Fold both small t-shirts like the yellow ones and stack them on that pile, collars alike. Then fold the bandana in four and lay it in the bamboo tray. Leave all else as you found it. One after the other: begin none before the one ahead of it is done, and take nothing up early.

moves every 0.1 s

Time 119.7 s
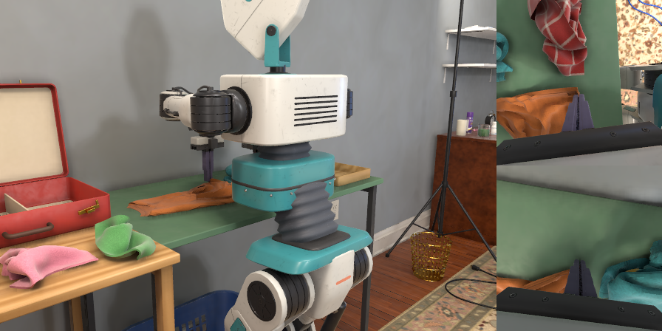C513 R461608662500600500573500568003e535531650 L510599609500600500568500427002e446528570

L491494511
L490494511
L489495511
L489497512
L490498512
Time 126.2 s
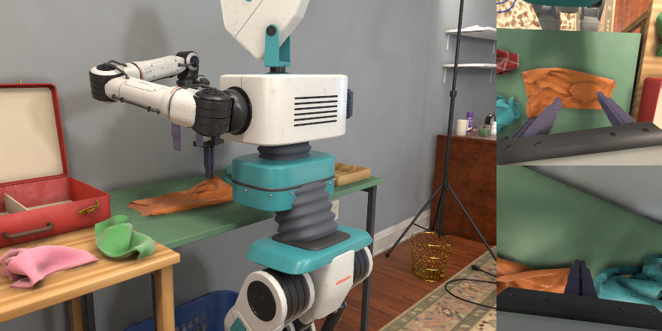C513 R463604662500600500554500584003e537529651 L453563591499600499440499420090e411511532

R504493498500481499500
R505493498500481499500
R504493498499482500500
R504494499499482500500
R505495498500482500500
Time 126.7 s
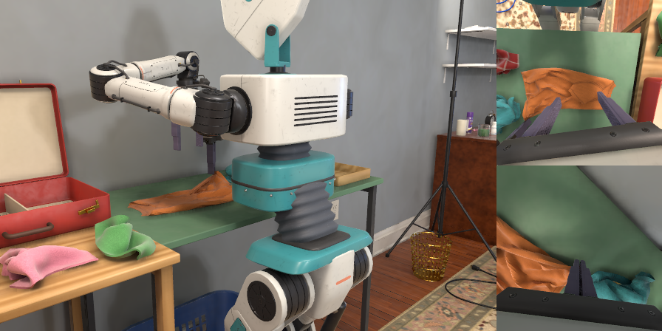C513 R465600661500600500522500598003e539528652 L453563591499600500440499420090e411511532

R505496497500483500500
R505496497500484500500
R506496497500484500500
R506497497500483500500
R506497497500484499500
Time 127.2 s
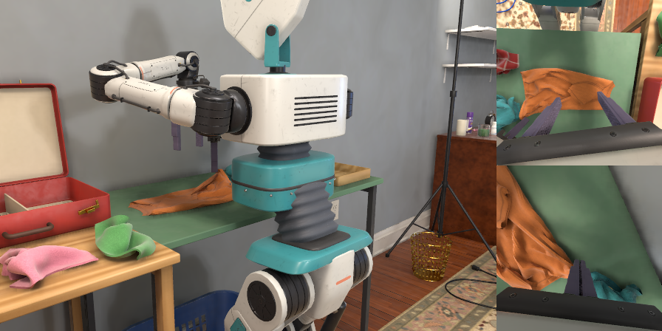C513 R468598660500600500493500600003e543527654 L453563591499600500440499420090e411511532

R506497496500484499500
R506497495500484500500
R507497495499484500500
R507497496499484500500
R506498495500483500500
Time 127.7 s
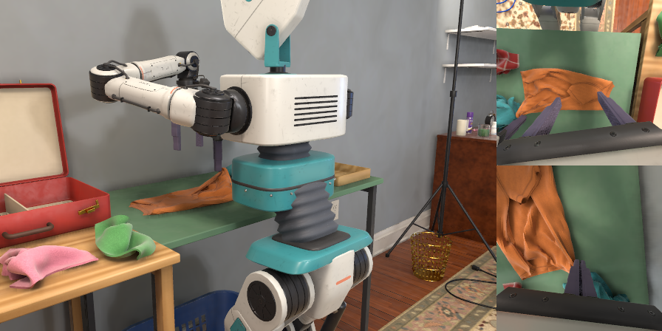C513 R472597657500600500460500592003e547526655 L453563591499600500440499420090e411511532

R506498495500484500500
R507498495500484499500
R507499495500484499500
R506500496500484500500
R506500496499483500500e506497501
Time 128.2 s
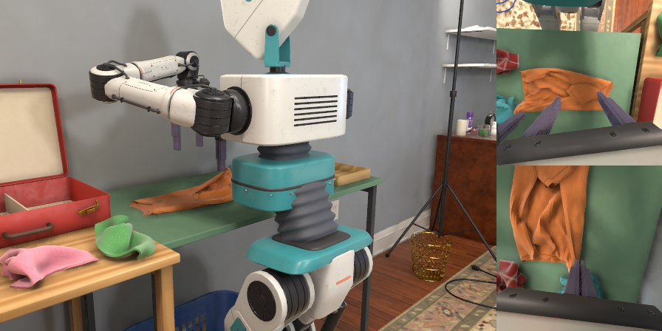C513 R475596655500600500434500575002e550526656 L453563591499600500440499420090e411511532

R507501495499483500500
R507501495500483500500
R507501494500483500500
R507502494500483499500
R506502495500483499500
